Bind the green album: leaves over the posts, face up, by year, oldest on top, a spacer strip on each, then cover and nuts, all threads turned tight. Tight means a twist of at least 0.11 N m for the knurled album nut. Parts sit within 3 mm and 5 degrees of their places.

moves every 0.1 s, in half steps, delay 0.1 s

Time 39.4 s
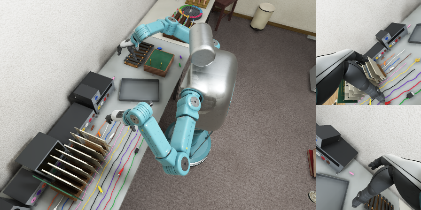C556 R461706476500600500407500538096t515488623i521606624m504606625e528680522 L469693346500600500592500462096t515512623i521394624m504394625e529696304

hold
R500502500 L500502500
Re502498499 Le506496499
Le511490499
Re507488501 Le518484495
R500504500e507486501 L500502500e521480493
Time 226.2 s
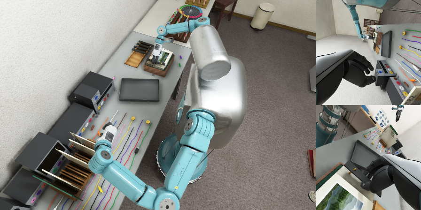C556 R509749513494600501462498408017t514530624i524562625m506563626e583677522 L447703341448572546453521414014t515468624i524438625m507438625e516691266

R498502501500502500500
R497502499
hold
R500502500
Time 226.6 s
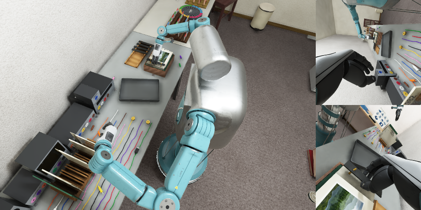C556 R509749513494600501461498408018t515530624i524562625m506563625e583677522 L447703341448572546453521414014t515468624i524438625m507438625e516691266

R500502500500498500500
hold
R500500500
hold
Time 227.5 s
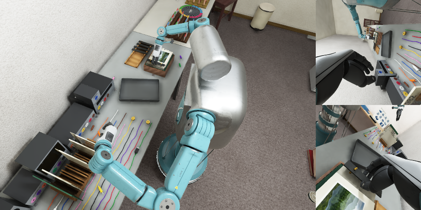C556 R509751513494600501462498408018t515530624i524562625m506563625e582678521 L447703341448572546453521414014t515468624i524438625m507438625e516691266

R503520501
R501514502t500507498i499497499m500496498
R500508500t500502500i500499500m500499500
Rt500499500i500501500m500501500
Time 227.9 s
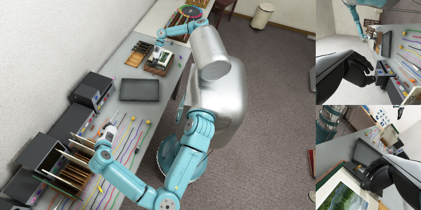C556 R509754513494600501462498408018t515530624i524563625m506563625e581679521 L447703341448572546453521414014t515468624i524438625m507438625e516691266

R500502500t500499500i500501500m500501500
Rt500498500i500502500m500502500
Rt500497500i500502500m500502500
Rt500496500i500503500m500503500
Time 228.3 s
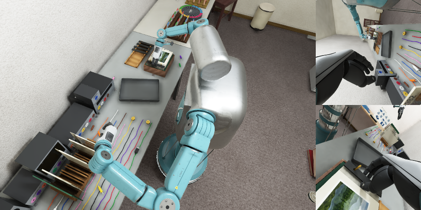C556 R509754513494600501461498408021t515529624i524565625m506565626e581680521 L447703341448572546453521414014t515468624i524438625m507438625e516691266

Rt500495500
Ri500501500
Rt501496501
R500500500t501496501
R500490500
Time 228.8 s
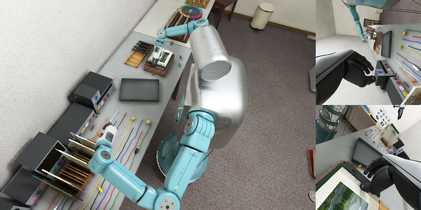C556 R509754513494600501461498408026t515526624i524567625m506567626e581680521 L447703341448572546453521414014t515468624i524438625m507438625e516691266

R501476502
R500460500
R500450500t500502500i500501500m500501500
R500456500
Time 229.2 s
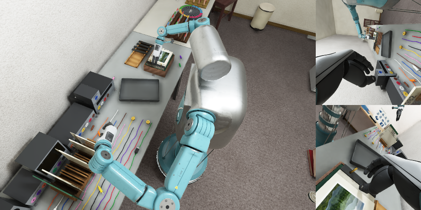C556 R509748513494600501462498408029t516523625i524567625m506567626e582677522 L447703341448572546453521414014t515468624i524438625m507438625e516691266

R500468500
R498482501t499501500
R498494501
hold
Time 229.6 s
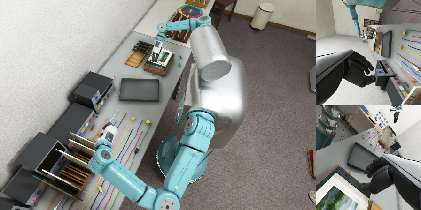C556 R509743513494600501462498408028t515525625i524568625m506568626e584675522 L447703341448572546453521414014t515468624i524438625m507438625e516691266

hold
R498492496499502498500t500502499m500499499 L494508497
R495482491495504496500t500506499i499498500m500497499 L484520491500498500500
R486472483493506492500t500503500i500498500m500497500 L469536485500496500500
R477468469491510487500t500502500i500499500m500499500 L459550479500494500500
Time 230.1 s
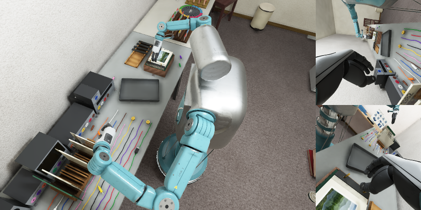C556 R508740511496600499460497409023t515528624i524567625m506567625e584675522 L444706340448572545454521414014t515468624i524438625m507438625e516693267

R468464458485514481500t500505499i500498499m500498499 L446562472500492500500
R463462448481518478500t500501500i499500500m501500500 L440570469500492500500
R460462442479520475500t500499500i500499500 L444568471500492500500
R460464442479520475500i500500501 L454558477498492501500
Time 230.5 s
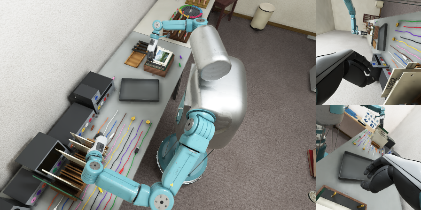C556 R502732501509599488449494414019t515531624i523566625m506565625e577678522 L433719334446572543458522412014t515468624i524438625m507438625e513699272

R458466443479520475500e451516493 L468542483497494499500
R460468442479520475500e448512492 L480526488
R460466442479520475500 L490514494
R459468440479520475500
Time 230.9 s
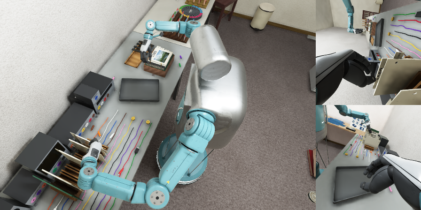C556 R494725488525592471436493424022t515529624i524565626m507566625e567682520 L426728331445573541461521410014t515468624i524438625m507438625e509703276

R460468442479522475500
R460468442479522475500
R460468442479520475500
R461468441479520475500
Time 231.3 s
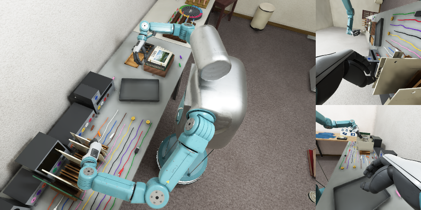C556 R485717475535581453424496435022t515529624i524565626m507566625e557685517 L426728331445573540461521410014t515468624i524438625m507438625e509703277

R461468441479520475500
R461468441479522475500
R461468441479522475500e467500486
R461468441479520475500e470498487
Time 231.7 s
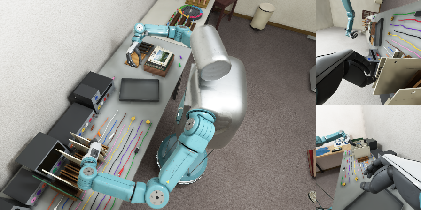C556 R477710462541565436415502448022t515529624i524565626m507566625e549687514 L426728331445573540462521410014t515468624i524438625m507438625e509703277

R461468441479520475500
R462470443479520475500
R468472449481520478500
R472478456483516482500
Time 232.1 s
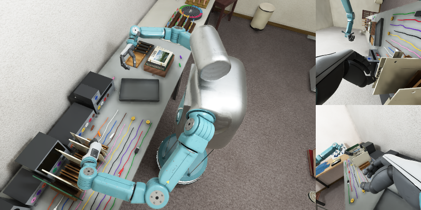C556 R469702449541546422409512459022t515529624i524565626m507566625e542687510 L426728331445573540462521410014t515468624i524438625m507438625e509703277

R480484468488512486500
R487490480493508490500
R495494491
R498498496
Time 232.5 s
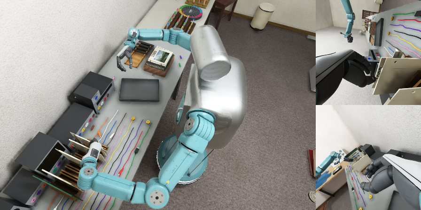C556 R465699443539536415408518465022t515529624i524565626m507566625e539688508 L426728331445573540461521410014t515468624i524438625m507438625e509703277

hold
hold
L498504501498500496500
L498508501497500490500
L498514501494502485500
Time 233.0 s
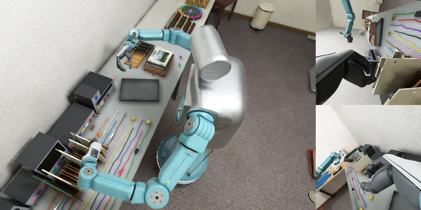C556 R465698443539536415408518465022t515529624i524565626m507566625e538688508 L426728331445574540462521410014t515468624i524438625m507438625e509703277

L498520501491504480500
L498522501493504483500
L499524503496502488500
L500524500
